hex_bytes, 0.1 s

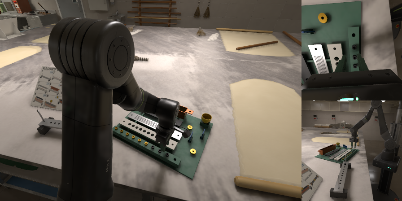R 66 591 424, 0 100 0, -50 0 -87, 32. Base. Camera 677, 0 61 79, 100 0 0

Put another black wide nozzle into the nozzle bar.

84483281C8087FE813B64800800800
